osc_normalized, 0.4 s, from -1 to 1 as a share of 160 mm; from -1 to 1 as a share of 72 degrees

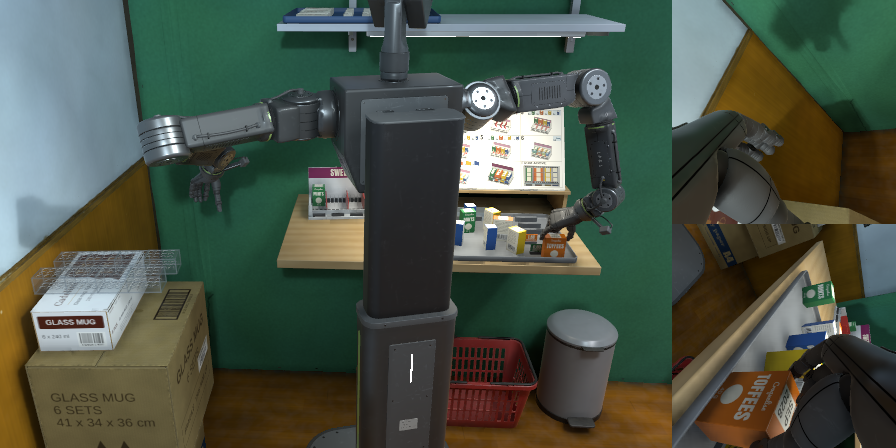R 142 -526 71, 48 -15 -86, 30 95 0, 38, tips 12 5 105, 12 76 106, 5 36 62, -8 34 55, -18 33 50. L 342 429 182, 0 0 -100, -90 -43 0, 81, tips 13 10 103, 18 -89 104, 3 -90 105, -11 -90 102, -24 -88 86. Base. Camera -1270 405 802, 90 -19 -40, -20 -98 0

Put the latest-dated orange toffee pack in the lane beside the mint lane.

[0.000, 0.000, 0.000, 0.000, 0.000, 0.000, 0.50, 0.007, 0.081, -0.006, 0.009, -0.100, 0.000, 0.000, -0.001, -0.028, 0.000, 0.000, -0.020, 0.004, 0.000, -0.022, 0.000, 0.000, 0.000, 0.000, 0.000, 0.000, -1.00, 0.000, 0.000, 0.000, 0.000, 0.000, 0.000, 0.000, 0.000, 0.000, 0.000, 0.000, 0.000, 0.000, 0.000, 0.000, 0.000, 0.000, 0.000]
